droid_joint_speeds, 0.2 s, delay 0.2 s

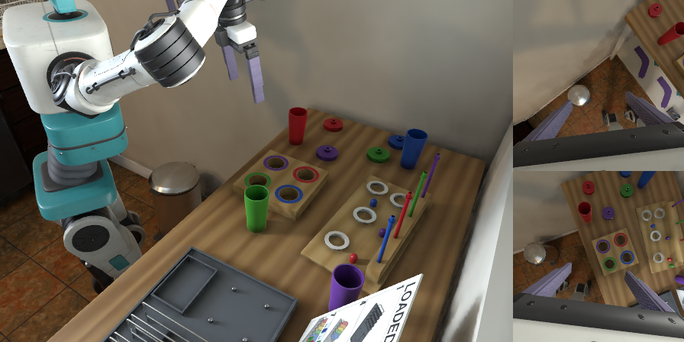R joints 140 54 -114 111 -66 90 52, 422 -252 1147, 18 1 -98, 1 -100 -1, 128. L joints 128 54 -102 111 -70 93 56, 429 236 1138, 18 -4 -98, 0 -100 4, 128. Torso joints 384. Base. Camera 31 -1054 1578, 37 69 -62, 89 -46 1

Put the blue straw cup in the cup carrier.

[0.00, 0.01, 0.00, 0.00, 0.00, 0.00, -0.01, 0.00, 0.00, -0.02, 0.00, -0.01, 0.00, 0.00, 0.01, 0.00, 0.000, 0.137, -0.008, -0.63]
